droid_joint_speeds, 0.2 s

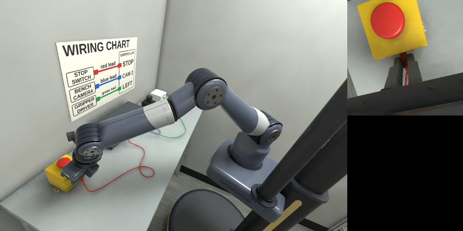R joints -58 69 44 -16 53 48, 460 561 53, 32 11 -94, 32 -95 0, 12. Torso joints 524. Base. Camera 61 679 576, 46 -71 -53, -76 -62 18

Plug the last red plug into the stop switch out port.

[0.00, -0.01, 0.02, 0.00, -0.01, 0.01, 1.00, 0.000, 0.002, 0.001, 0.00]
